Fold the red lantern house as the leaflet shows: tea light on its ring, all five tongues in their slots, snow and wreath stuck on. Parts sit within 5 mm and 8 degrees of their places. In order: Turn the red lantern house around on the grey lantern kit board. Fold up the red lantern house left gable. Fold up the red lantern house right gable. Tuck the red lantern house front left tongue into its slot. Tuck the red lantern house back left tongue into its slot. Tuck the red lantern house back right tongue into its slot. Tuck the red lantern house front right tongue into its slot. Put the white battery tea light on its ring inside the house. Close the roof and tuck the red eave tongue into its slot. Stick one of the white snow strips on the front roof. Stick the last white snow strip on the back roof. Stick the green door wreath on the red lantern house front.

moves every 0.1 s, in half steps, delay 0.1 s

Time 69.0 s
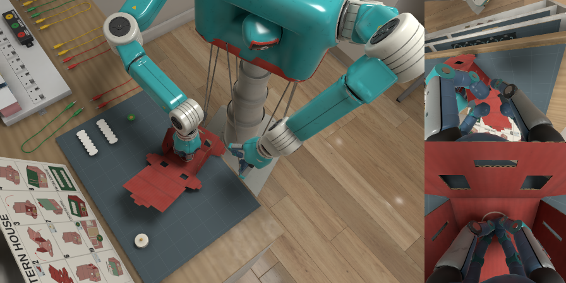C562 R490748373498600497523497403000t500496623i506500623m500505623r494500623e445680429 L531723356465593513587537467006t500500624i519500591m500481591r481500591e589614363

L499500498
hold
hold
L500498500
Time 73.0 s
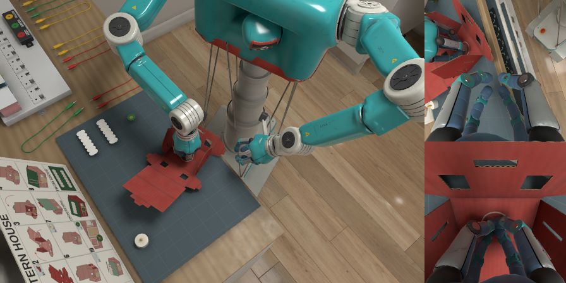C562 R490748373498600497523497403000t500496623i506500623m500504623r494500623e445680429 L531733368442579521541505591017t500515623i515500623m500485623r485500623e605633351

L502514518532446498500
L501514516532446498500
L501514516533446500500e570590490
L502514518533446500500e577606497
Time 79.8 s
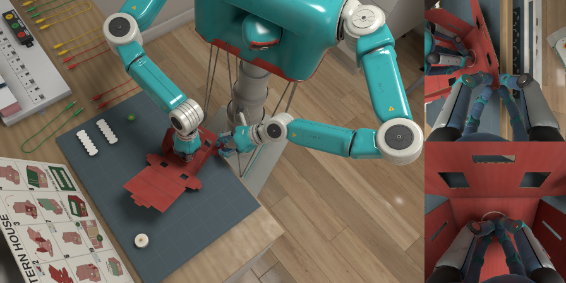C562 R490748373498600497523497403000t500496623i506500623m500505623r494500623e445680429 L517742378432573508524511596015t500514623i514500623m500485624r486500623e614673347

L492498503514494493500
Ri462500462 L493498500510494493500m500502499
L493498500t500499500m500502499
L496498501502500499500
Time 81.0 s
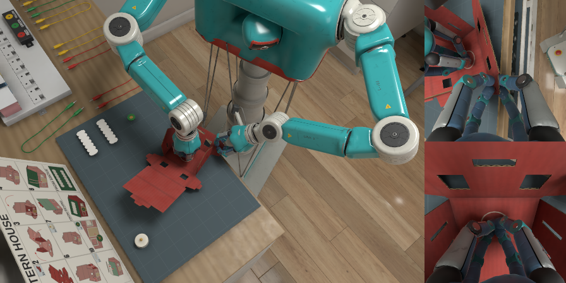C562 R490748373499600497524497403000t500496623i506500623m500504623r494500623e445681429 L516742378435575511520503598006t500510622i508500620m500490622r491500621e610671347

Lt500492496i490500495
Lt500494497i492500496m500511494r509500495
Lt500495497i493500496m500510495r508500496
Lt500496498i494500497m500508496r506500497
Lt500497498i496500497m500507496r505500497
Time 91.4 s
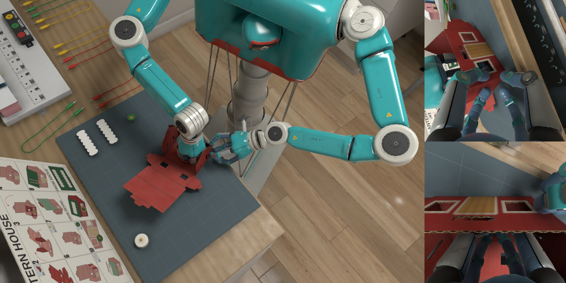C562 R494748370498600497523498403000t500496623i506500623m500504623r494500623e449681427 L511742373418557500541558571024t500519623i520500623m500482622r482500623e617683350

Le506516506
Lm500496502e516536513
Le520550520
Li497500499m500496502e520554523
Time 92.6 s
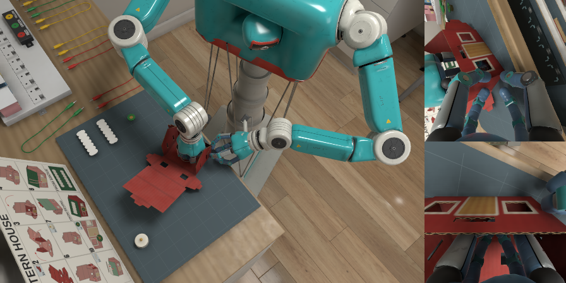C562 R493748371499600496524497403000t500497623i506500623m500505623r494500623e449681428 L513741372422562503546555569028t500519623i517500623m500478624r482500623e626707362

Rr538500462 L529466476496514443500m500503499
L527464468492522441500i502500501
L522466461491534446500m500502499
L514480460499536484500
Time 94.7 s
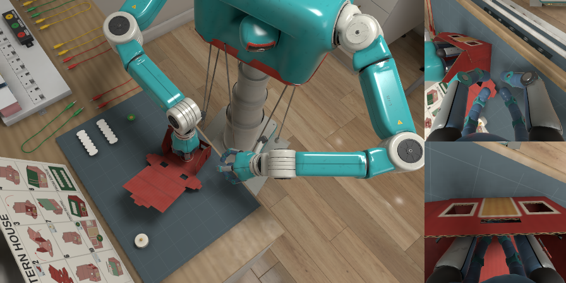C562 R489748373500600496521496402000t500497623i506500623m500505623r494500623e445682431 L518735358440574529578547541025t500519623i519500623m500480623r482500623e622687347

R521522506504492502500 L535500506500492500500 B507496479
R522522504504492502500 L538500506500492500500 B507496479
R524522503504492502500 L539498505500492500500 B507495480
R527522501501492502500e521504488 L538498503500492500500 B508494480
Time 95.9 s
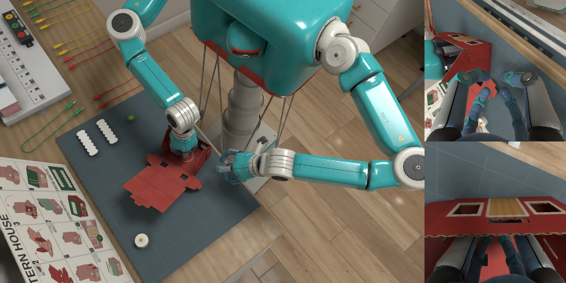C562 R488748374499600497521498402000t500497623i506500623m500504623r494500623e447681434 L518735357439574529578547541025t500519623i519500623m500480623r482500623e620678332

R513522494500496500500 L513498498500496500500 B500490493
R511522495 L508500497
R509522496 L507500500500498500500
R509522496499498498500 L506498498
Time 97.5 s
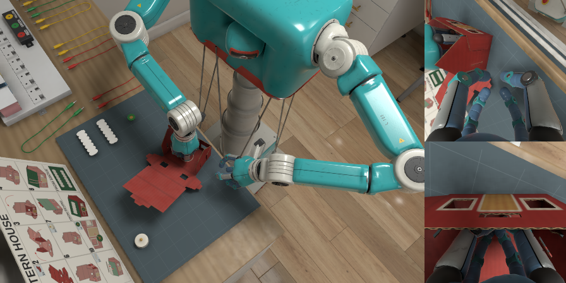C562 R489748372498600497523498403000t500496623i506500623m500504623r494500623e450681433 L518735353440575529574537556025t500519623i519500623m500480623r482500623e620677331

Rt500527478i464500466m500465466r536500466 L468502452541458478500
Rt500529475i462500461m500463461r539500461 L469502453542458477500
L470500455542458477500
L467500454541458478500
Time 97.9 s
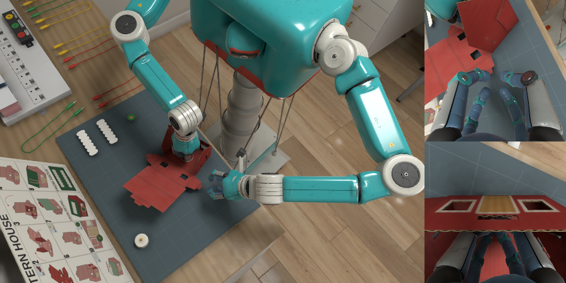C562 R490748372498600497523498403000t500496623i506500623m500504623r494500623e450681433 L510736342444575535552499585025t500519623i519500623m500480623r482500623e611681328

L467502454541458478500
L470502455541458478500
L470502455541458478500
L465508458539460479500
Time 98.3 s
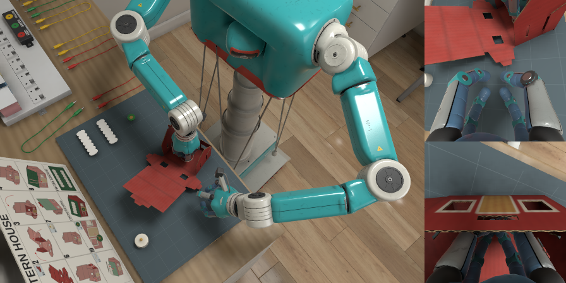C562 R490748372498600497523498403000t500496623i506500623m500504623r494500623e450681433 L503736332444572541521465591025t500519623i519500623m500480623r482500623e603684327

L448526477529470483500
L435540500519482490500
L432532524508496494500e428524504
L444514542502508499500e440512504
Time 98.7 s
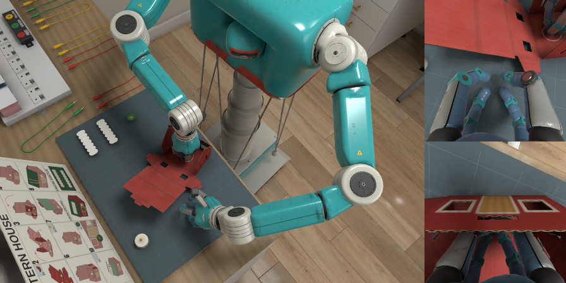C562 R490748372498600497523498403000t500496623i506500623m500504623r494500623e450681433 L492742330444571544504450586025t500519623i519500623m500480623r482500623e592689327

L479500555498526501500
L512492562498540501500
L525484553501540502500
L523478542504534502500
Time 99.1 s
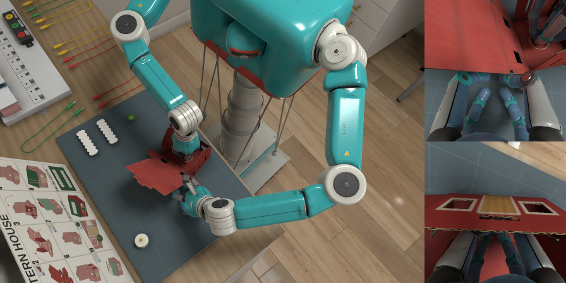C562 R490748372498600497523498403000t500496623i506500623m500504623r494500623e450681433 L490743341455571554522450584024t500518622i519500623m500480623r482500623e584691327

L519484533504526502500t500502501
L514492529505520504500t500502501
L512496526505516504500
L509498521504510502500
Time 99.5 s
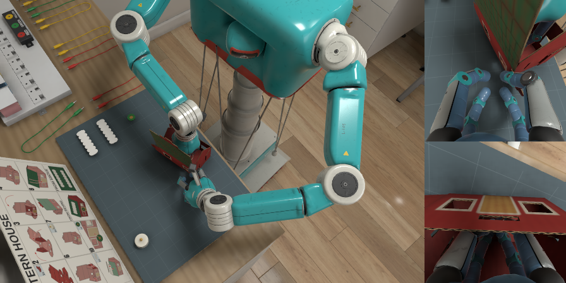C562 R490748372498600497523498403000t500496623i506500623m500504623r494500623e450681433 L493740348464568564538448577025t500519623i519500623m500480623r482500623e583691328

L503498512
L502498506500502500500
hold
Lt500503501
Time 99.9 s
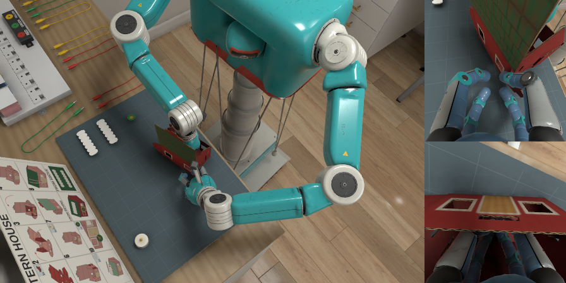C562 R490748372498600497523498403000t500496623i506500623m500504623r494500623e450681433 L494740350466567566541447575024t500518623i519500623m500480623r482500623e583692328

hold
Lt500504502
hold
hold
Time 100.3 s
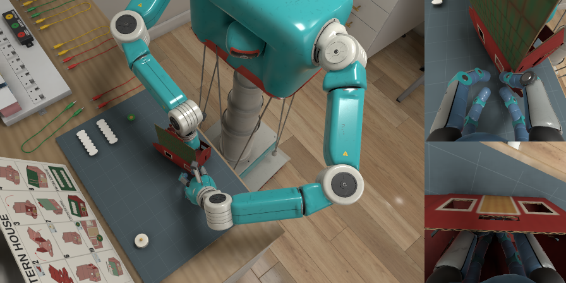C562 R490748372498600497523498403000t500496623i506500623m500504623r494500623e450681433 L494740350466567566541447574024t500518623i519500623m500480623r482500623e583692328

Lt500505502
hold
hold
hold
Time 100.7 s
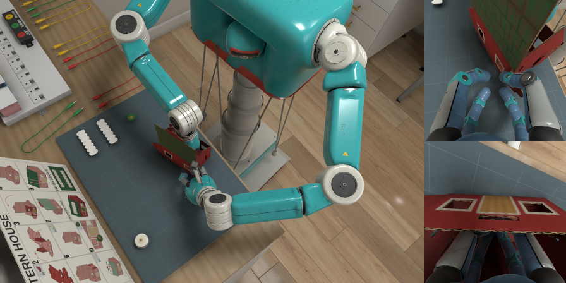C562 R490748372498600497523498403000t500496623i506500623m500504623r494500623e450681433 L494740350466567566541447575024t500518623i519500623m500480623r482500623e583692328

Lt500506501
hold
hold
L500498500
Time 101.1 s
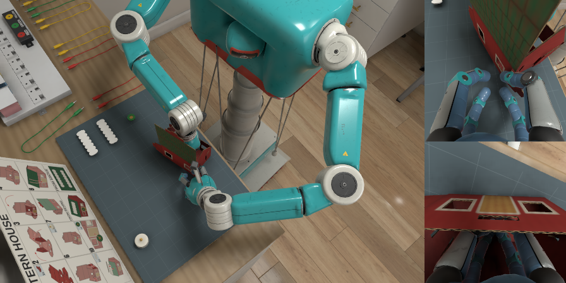C562 R490748372498600497523498403000t500496623i506500623m500504623r494500623e450681433 L494740350466567566541447575025t500519623i519500623m500480623r482500623e583692328

L495498489497496499500t500505502
L492498477496490498500t500505502
L492502467496482498500
L500506457496474498500t500501500
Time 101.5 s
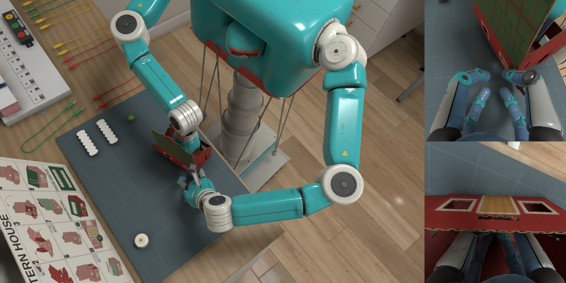C562 R490748372498600497523498403000t500496623i506500623m500504623r494500623e450681433 L492741345462569562535448578030t500524624i519500623m500480623r482500623e583691328

L525508447496466498500t500499500
L541506446496466498500t500496499e560484493
L532502465497480499500t500496499
hold
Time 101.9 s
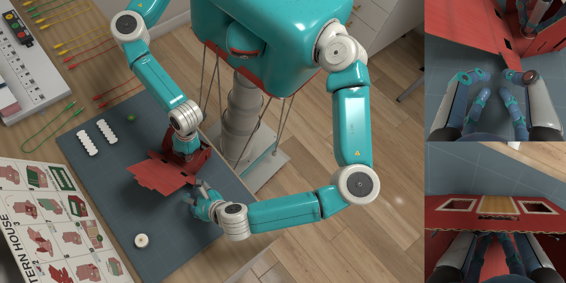C562 R490748372498600497523498403000t500496623i506500623m500504623r494500623e450681433 L498742336452571552517450585028t500522624i519500623m500480623r482500623e591690327

hold
Lt500499500
L506496501501500497500t500495500i496500500m500504500r503500501
R500504500 L519490499508502487500t500492496i490500495m500511495r509500496
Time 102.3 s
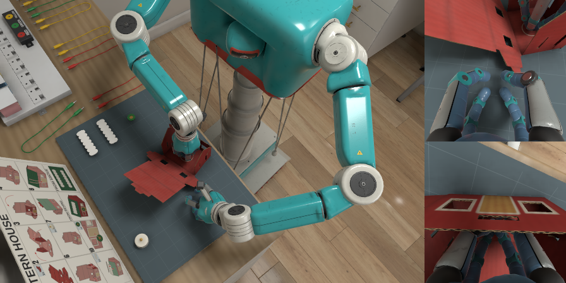C562 R490748372498600497523498403000t500496623i506500623m500504623r494500623e450681433 L498742335451571552517450585026t500520623i519500623m500480623r482500623e592689327

R500508500 L531486499514504478500t500496500i497500500m500504500r503500500
L530492506515504476500t500493497i490500495m500510495r510500495
L524502511511504481500t500488494i484500491m500516491r517500491
L510502508508502490500t500502501i502500502m500497502r498500502
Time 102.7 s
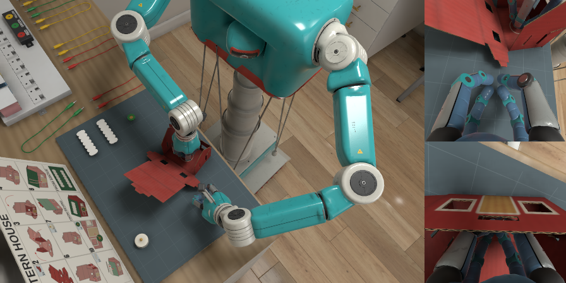C562 R490748372498600497523498403000t500496623i506500623m500504623r494500623e450681433 L504741336464572560510440579004t500509620i508500619m500492619r492500619e591687326

L502500503502500496500
L500498500r492500504
hold
L502498499
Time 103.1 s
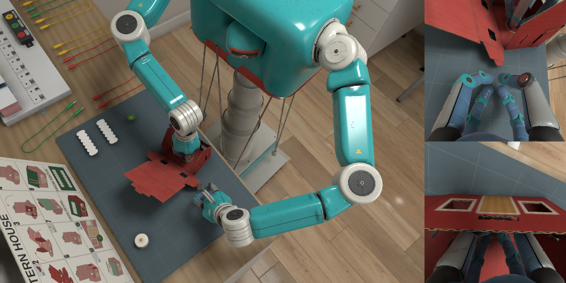C562 R490748372498600497523498403000t500496623i506500623m500504623r494500623e450681433 L505741337465572560509439578016t500515623i514500623m500485623r486500623e591687326

Li501500500
R500510500 L488498503505508504500
R498512501 L469498508511522509500
L461500514509524511500
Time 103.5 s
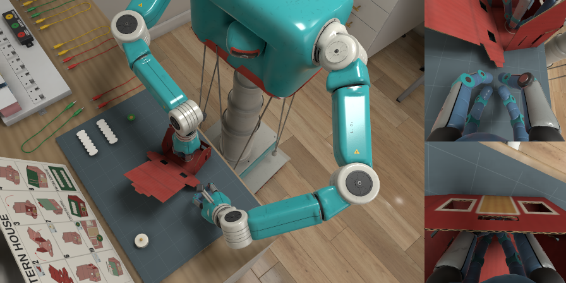C562 R490748372498600497523498403000t500496623i506500623m500504623r494500623e450681433 L503741337467570563514437576017t500515623i515500623m500485623r485500623e589688326

L467502519
L478506522
L487510523
L492510520501498497500
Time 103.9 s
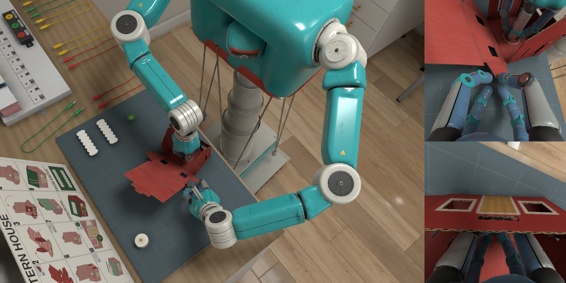C562 R490748372498600497523498403000t500496623i506500623m500504623r494500623e450681433 L497743342470567568522436573017t500515623i515500623m500485623r485500623e580692328

L497508514503494493500
L501502509509486484500
L505498504519474471500
L506494498524466460500
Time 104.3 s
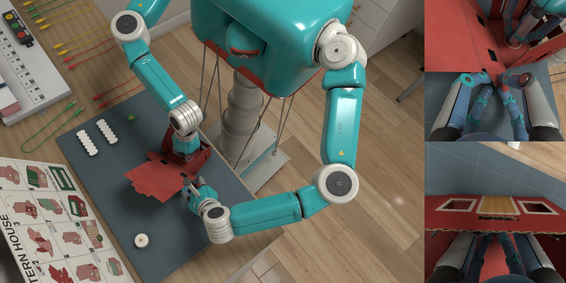C562 R490748372498600497523498403000t500496623i506500623m500504623r494500623e450681433 L496744344470566569511431571017t500515623i515500623m500485623r485500623e580692328

L508494497525462455500e497486495
L509492496522460454500
L508494494521460455500r499500500
L505496497516462458500
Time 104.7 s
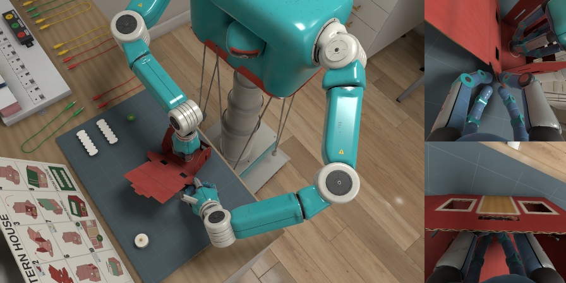C562 R490748372498600497523498403000t500496623i506500623m500504623r494500623e450681433 L498743344471563572468423555018t500516624i515500623m500485623r485500623e580690327

L502496499509464463500t500498499
L498494501501472473500
L497494502497482485500
L497496502497490495500
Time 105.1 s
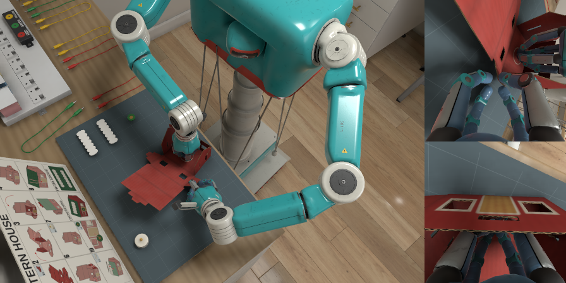C562 R490748372498600497523498403000t500496623i506500623m500504623r494500623e450681433 L498742344470567568439431540018t500516623i515500623m500485623r485500623e581687326

hold
hold
Lt500498500i499500500m500502500
Lt500497499i495500498m500506498r504500499
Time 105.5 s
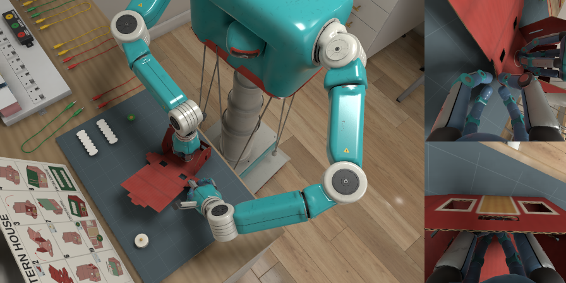C562 R490748372498600497523498403000t500496623i506500623m500504623r494500623e450681433 L498742344469568567438433539017t500515623i515500623m500485623r484500623e582686326

Lt500492496i488500494m500513493r511500494
Lt500488493i483500490m500517489r518500490
Lt500491495i488500493m500512493r514500493
Li493500496m500507496r508500496
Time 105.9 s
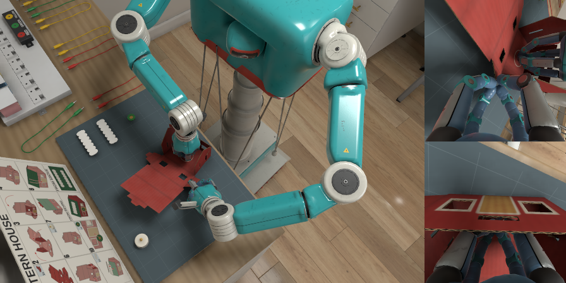C562 R490748372498600497523498403000t500496623i506500623m500504623r494500623e450681433 L498742344469568567438432539004t500512621i506500619m500494619r493500619e582686326

Lm500507497r506500497
Lt500496498i498500499m500502499r502500499
Lt500499499i501500501m500499501r498500501
Lt500499500r498500502
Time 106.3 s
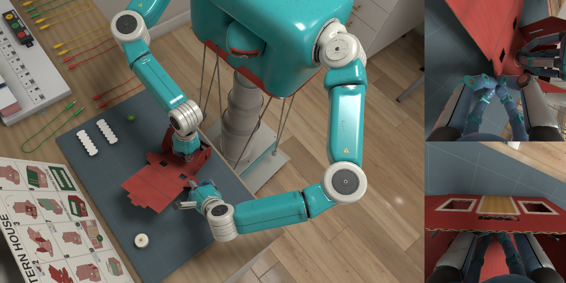C562 R490748372498600497523498403000t500496623i506500623m500504623r494500623e450681433 L498742344469568567438432539006t500512622i507500620m500493620r492500619e582686326

Li501500501
hold
Lt500497499i499500500m500502500r500500501
hold
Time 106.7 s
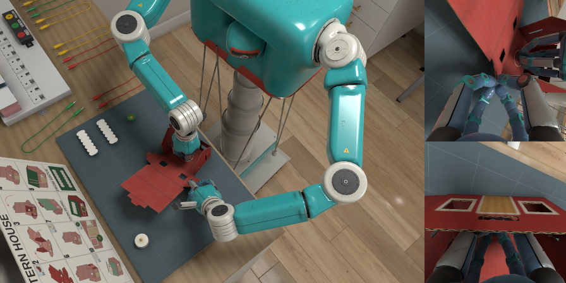C562 R490748372498600497523498403000t500496623i506500623m500504623r494500623e450681433 L498742344469568567438432539008t500513622i509500621m500492621r492500620e582686326

hold
Lr499500501
Lm500501500
Lt500498499i501500500m500499500r497500501
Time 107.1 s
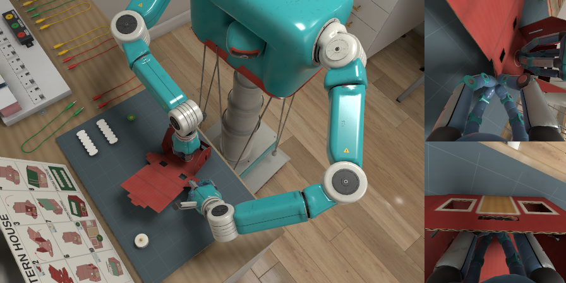C562 R490748372498600497523498403000t500496623i506500623m500504623r494500623e450681433 L498742344469568567438432539007t500513622i508500621m500492621r492500620e582686326

L498500504498502501500t500499500i501500501r496500502
L496498505496506505500i502500501m500499500
L493498507494510509500m500499501
L492498510493512512500t500499500m500499501
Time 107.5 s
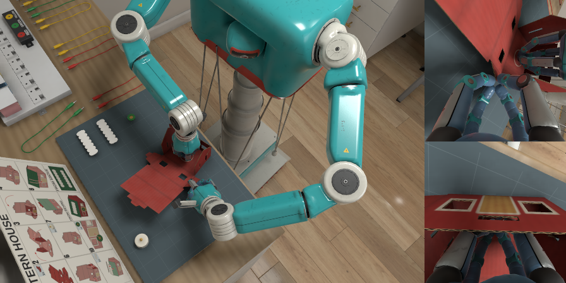C562 R490748372498600497523498403000t500496623i506500623m500504623r494500623e450681433 L498742344469568566440432542009t500513623i510500622m500491622r491500620e582686326

L492500510491512511500i501500501m500499501r496500503
L494500509486510512500m500499500r496500502
L494498509486508512500
L494500509488506511500
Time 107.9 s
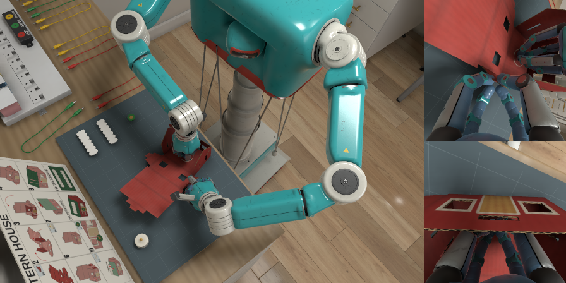C562 R490748372498600497523498403000t500496623i506500623m500504623r494500623e450681433 L496742346468571563451431553010t500513623i510500622m500489622r489500622e582686326

L495500503491504508500i501500500
L495500503t500500499
L495500503498502501500
hold
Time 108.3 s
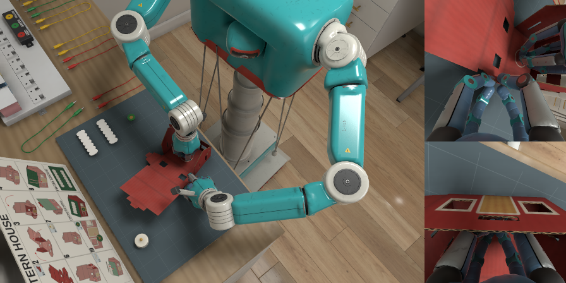C562 R490748372498600497523498403000t500496623i506500623m500504623r494500623e450681433 L495742347467573560455432557012t500514623i509500621m500489622r487500622e582685326

hold
L499498503t500496499i500500501m500503499r503500499
Lt500492497i494500497m500508496r508500496
Lt500488494i488500493m500514492r515500492
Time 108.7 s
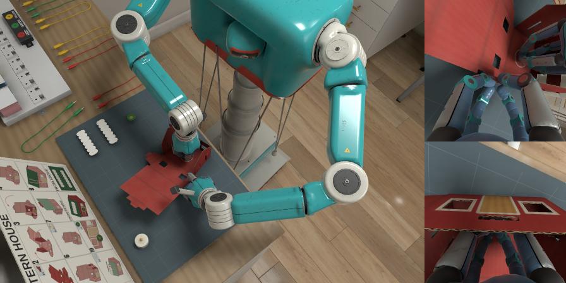C562 R490748372498600497523498403000t500496623i506500623m500504623r494500623e450681433 L495742347467573560455432558008t500513623i508500621m500491622r490500621e582685326

Lt500488493i487500492m500515491r514500491
Lt500490495i490500494m500511494r510500495
Lt500492496i492500496m500509495r507500496
Lt500493496i493500496r506500497
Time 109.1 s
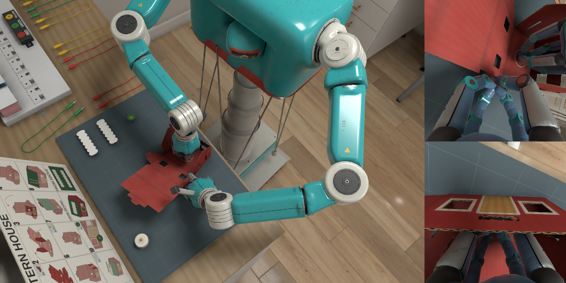C562 R490748372498600497523498403000t500496623i506500623m500504623r494500623e450681433 L495742347467573560455432558004t500511622i506500620m500493621r494500619e582685326

Lt500493497i494500497m500508496r505500498
Lt500494497i495500497m500506496r504500498
Lt500495497i496500498m500506497r503500498
Lt500495498i497500499m500505498r502500499
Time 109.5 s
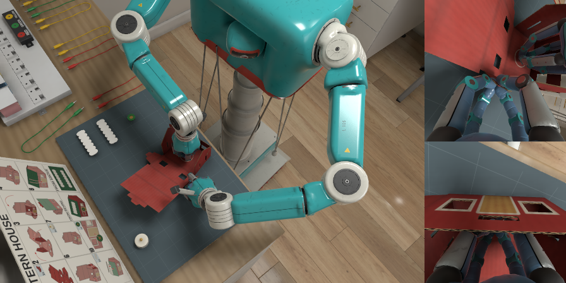C562 R490748372498600497523498403000t500496623i506500623m500504623r494500623e450681433 L495742347467573560455432558005t500511622i506500620m500493621r494500620e582685326

Lt500496498i498500499m500504498r501500499
Lm500504498
Lt500496498i499500500m500503498r501500500
Lt500497498r500500501
hold
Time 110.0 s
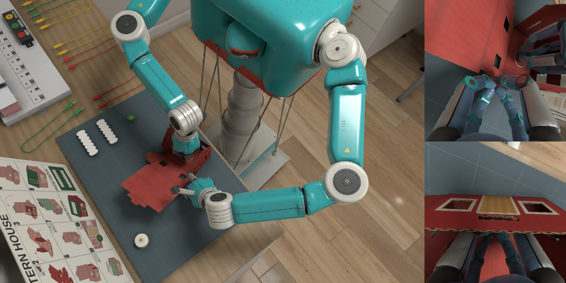C562 R490748372498600497523498403000t500496623i506500623m500504623r494500623e450681433 L495742347467573560455432558006t500512622i506500620m500492621r493500620e582685326

Lt500497499m500502499
Lm500503499
Lt500496498m500504498r501500499
hold
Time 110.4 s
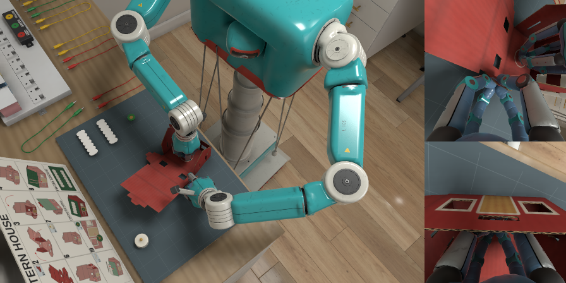C562 R490748372498600497523498403000t500496623i506500623m500504623r494500623e450681433 L495742347467573560455432558007t500512623i506500620m500491622r493500621e582685326

L501500497t500497499i500500501m500502499r500500499
L506500494t500501500i506500502m500497501r495500502
L509500492t500506500i511500502m500491501r490500502
L508500490t500507500i512500502m500490501r489500503
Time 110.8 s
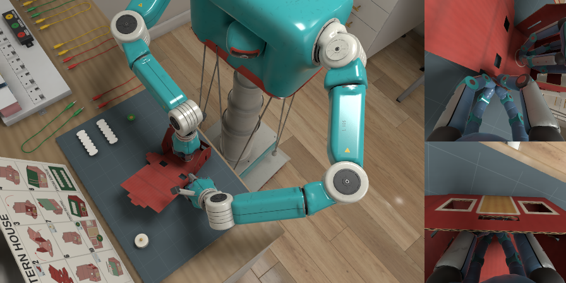C562 R490748372498600497523498403000t500496623i506500623m500504623r494500623e450681433 L496742346467573560455432558010t500513623i509500621m500490622r491500621e583685326

L507498488t500506500m500492501r489500502
L504494488t500503500r494500501
L500488486t500501500r498500500
L495484482
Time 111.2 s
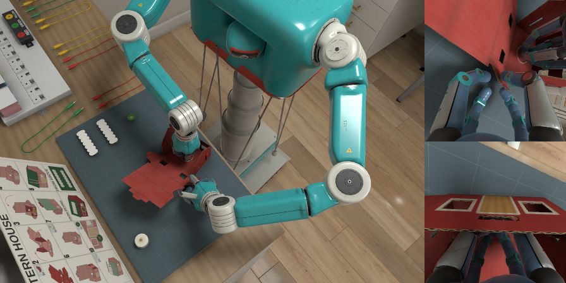C562 R490748372498600497523498403000t500496623i506500623m500504623r494500623e450681433 L497742344467573560455432558024t500520623i518500623m500482623r481500623e584685326

L500482474498504504500
L509484470495512511500
L525492469491522518500e515492497
L541504471487530523500
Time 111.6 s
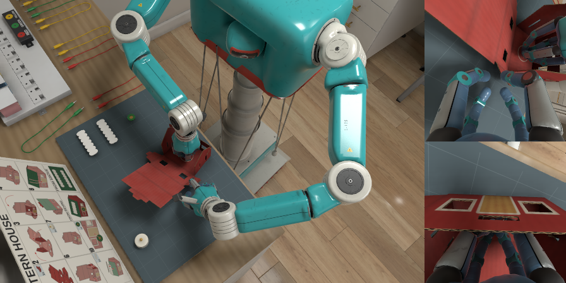C562 R490748372498600497523498403000t500496623i506500623m500504623r494500623e450681433 L497739339467573560460431561025t500520623i519500623m500481623r481500623e583684325

L534506480489524519500
L519504492495512511500
hold
hold
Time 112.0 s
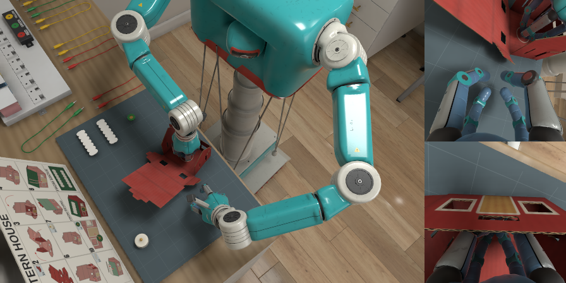C562 R490748372498600497523498403000t500496623i506500623m500504623r494500623e450681433 L504740335467573560479432570025t500520623i519500623m500481623r481500623e588684325

L500498500499500498500i499500500
L498496501498500497500t500498500i496500499m500504499r503500499
L498494504495500496500t500488495i483500492m500517492r517500492
L500494507493498493500t500497499i497500499m500503499r503500499
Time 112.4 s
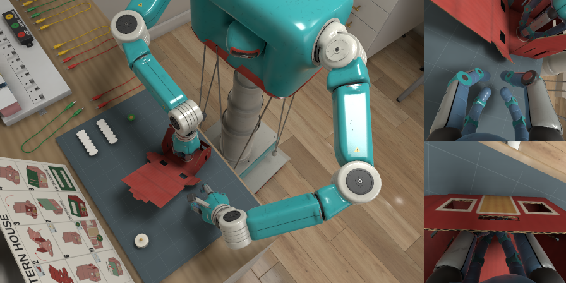C562 R490748372498600497523498403000t500496623i506500623m500504623r494500623e450681433 L504740335468573560479433571024t500519623i518500623m500482623r481500623e588683325

L500492507490498492500t500489495i485500492m500515492r515500492
L500490507489498491500t500503503i506500504m500494504r495500504
L500492507489500491500t500498500i496500499m500504499r504500499
L498492508489500491500t500505503i507500504m500493504r493500504
